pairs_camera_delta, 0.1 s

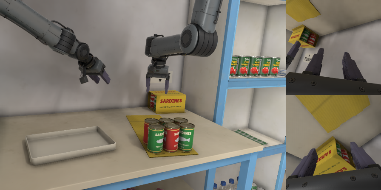R 71 -25 1162, -2 91 42, -98 -11 17, 80. L -184 -68 1077, 32 50 81, -92 -6 39, 46. Base. Camera 361, 6 -97 -22

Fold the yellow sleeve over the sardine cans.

R: position x=-1 y=+12 z=+3 | L: position x=+5 y=+4 z=-1 rotation rx=+0.6 ry=+1.7 rz=-2.6 | base forward=+0 left=+0 turn_left=+0.0
